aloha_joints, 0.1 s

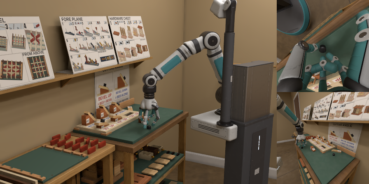R joints -61 15 112 -1 51 42, 297 419 872, 2 1 -100, 94 33 2, 27, tips 0 -28 146, 109 -35 131, 11 15 146, -11 15 147, 20 6 93. Torso joints 541. Base. Camera -1106 1687 1473, 74 -63 -22, -65 -76 0
[-1.062, 0.264, 1.960, -0.019, 0.897, 0.735, 0.17, 0.000, -0.028, 0.146, 0.109, -0.035, 0.131, 0.011, 0.015, 0.146, -0.011, 0.015, 0.147, 0.020, 0.006, 0.093, 0.541, 0.000, 0.000, 0.000]

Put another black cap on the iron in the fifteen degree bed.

[-1.064, 0.286, 1.966, -0.019, 0.868, 0.738, 0.17, 0.000, -0.029, 0.145, 0.111, -0.036, 0.129, 0.011, 0.014, 0.146, -0.011, 0.015, 0.146, 0.020, 0.006, 0.093, 0.541, 0.000, 0.000, 0.000]
